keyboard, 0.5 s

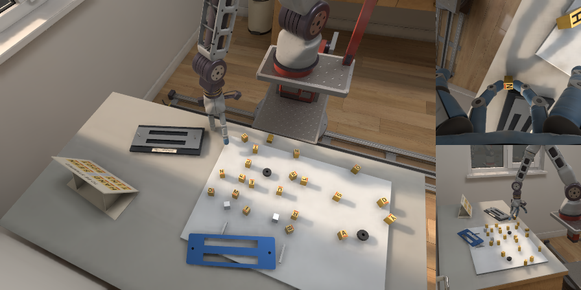R -64 727 613, 0 100 1, 14 1 -99, 126, tips 18 -98 131, 18 104 128, -18 15 149, -18 -15 150. Camera 758, -7 82 57, 100 8 0

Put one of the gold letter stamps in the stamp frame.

> a3 r37 s2 e4 middle 0 -2 0 ring 0 1 -1
